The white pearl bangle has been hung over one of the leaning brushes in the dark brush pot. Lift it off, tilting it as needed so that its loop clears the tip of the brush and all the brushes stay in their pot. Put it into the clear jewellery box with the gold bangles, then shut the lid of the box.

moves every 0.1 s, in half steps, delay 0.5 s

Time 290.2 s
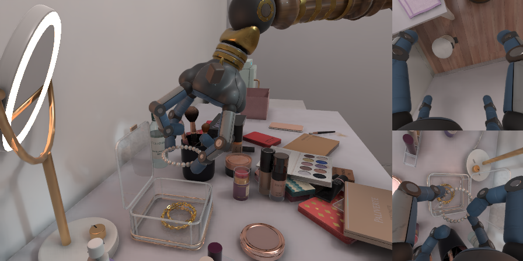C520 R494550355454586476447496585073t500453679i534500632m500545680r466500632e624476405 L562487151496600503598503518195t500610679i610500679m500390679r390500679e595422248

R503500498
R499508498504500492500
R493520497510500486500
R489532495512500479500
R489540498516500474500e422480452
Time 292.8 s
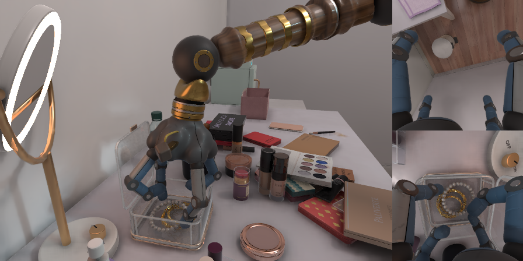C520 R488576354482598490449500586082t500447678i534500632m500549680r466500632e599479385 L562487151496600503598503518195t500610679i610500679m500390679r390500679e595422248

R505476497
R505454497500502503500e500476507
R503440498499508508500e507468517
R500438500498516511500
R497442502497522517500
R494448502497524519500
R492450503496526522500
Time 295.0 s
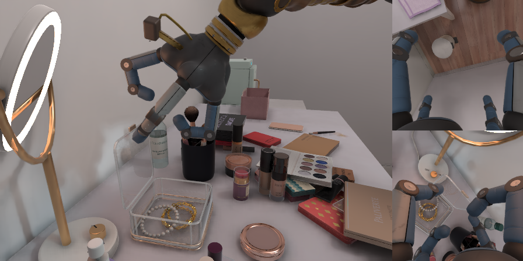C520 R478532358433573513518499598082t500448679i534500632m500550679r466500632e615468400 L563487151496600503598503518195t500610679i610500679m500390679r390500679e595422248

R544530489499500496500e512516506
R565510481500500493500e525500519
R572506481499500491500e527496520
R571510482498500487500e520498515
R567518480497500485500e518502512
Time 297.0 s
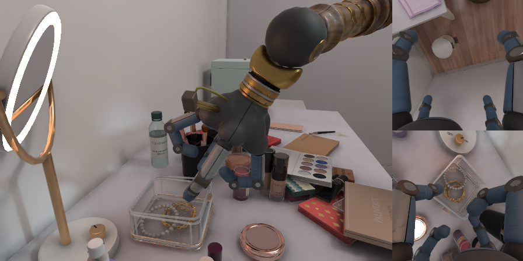C520 R502561352452587512524501597082t500448679i534500632m500550679r466500632e620479402 L562487151496600503598503518195t500610679i610500679m500390679r390500679e595422248

R503518498
R503518498499498498500
R502516499t500499500
R502516499500500497500
hold
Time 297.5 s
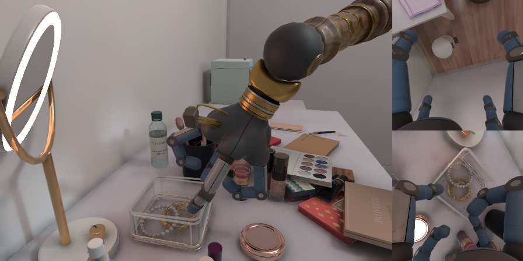C520 R503565351453588511525501597082t500448679i534500632m501549678r466500632e620481401 L563487151496600503598503518195t500610679i610500679m500390679r390500679e595422248

hold
R502500499
R503486498
R500470497e493480500
R503456498e495472503
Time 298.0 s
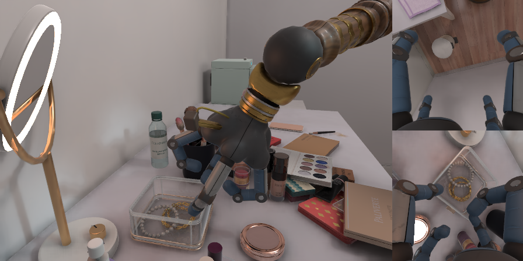C520 R503566351454588511525501597081t500448678i534500632m502549678r466500632e620482401 L563487151496600503598503518195t500610679i610500679m500390679r390500679e595422248

R509446496501500502500e499472506
R514440495501502504500e503472508
R525432490504504509500e516486513
R539430485505508514500e531524513
R544432486506510515500e536558506
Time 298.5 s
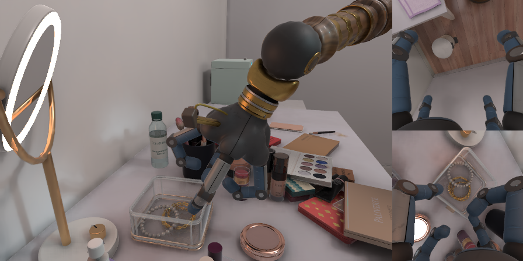C520 R503563352454588511524501597083t500447679i534500632m500550679r466500632e620478402 L562487151496600503598503518195t500610679i610500679m500390679r390500679e595422248

R542438487506508515500e533570499
R532452490506506513500e524568493
R521468492504506509500e514556488
R511484495e503532490
Re499514496
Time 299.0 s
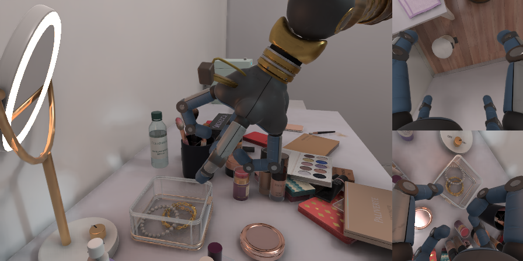C520 R509545350448584515528501596083t500447679i534500632m500550679r466500632e627480406 L562487151496600503598503518195t500610679i610500679m500390679r390500679e595422248

hold
hold
hold
hold
hold
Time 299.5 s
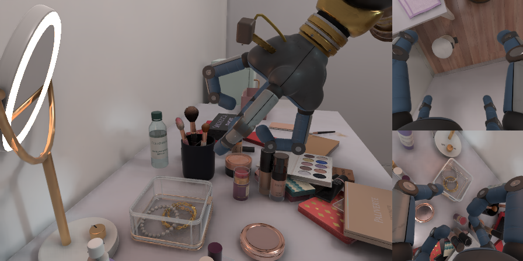C520 R515536348442579520533500594083t500447679i534500632m500550679r466500632e632491405 L562487151496600503598503518195t500610679i610500679m500390679r390500679e595422248

hold
hold
hold
hold
hold
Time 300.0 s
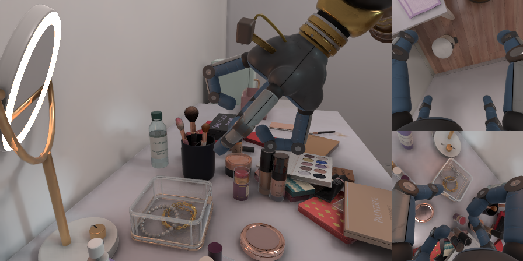C520 R515536348442579520533500594083t500447679i534500632m500550679r466500632e632491405 L562487151496600503598503518195t500610679i610500679m500390679r390500679e595422248

hold
hold
hold
hold
hold
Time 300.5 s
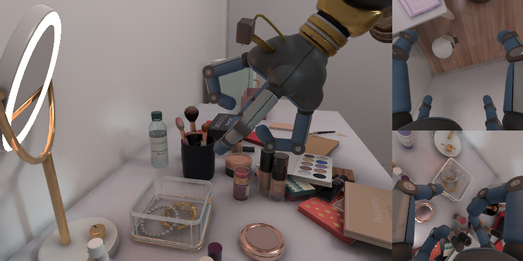C520 R515536348442579520533500594083t500447679i534500632m500550679r466500632e632491405 L562487151496600503598503518195t500610679i610500679m500390679r390500679e595422248

done
